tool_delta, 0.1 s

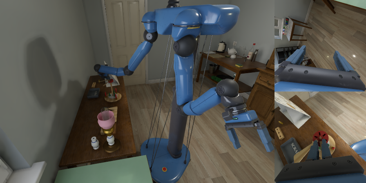R -357 627 1400, 24 78 58, 93 -1 -37, 15. L 396 439 328, 24 73 -63, -40 67 62, 94. Base. Camera 1668, -2 50 86, 100 5 0

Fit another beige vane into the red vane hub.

R491506465508500491521 L500500501 B500500500
